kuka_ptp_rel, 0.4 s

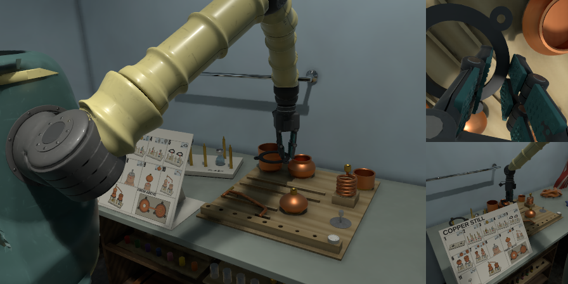R joints 125 15 18 84 -33 -48 -17, 862 -227 894, 0 -1 -100, 62 -78 1, 21. Torso joints 619. Camera -267 -781 1397, 74 58 -34, 60 -80 -6

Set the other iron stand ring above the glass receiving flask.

PTP_REL {A1 -0.85, A2 -5.79, A3 3.74, A4 -3.13, A5 1.61, A6 -2.45, A7 1.19}
GRIP(11.3)
